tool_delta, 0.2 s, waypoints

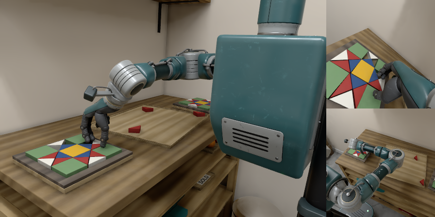R -180 281 664, -2 100 4, -81 -4 58, 39, tips 15 19 125, 24 74 126, 6 74 126, -10 41 63, -22 40 58. Base. Camera 330, 1 26 97, 100 -5 0

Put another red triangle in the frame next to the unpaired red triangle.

R500500495501500500502t500499500i500501500m500501500r500499503l500499501 B499501500
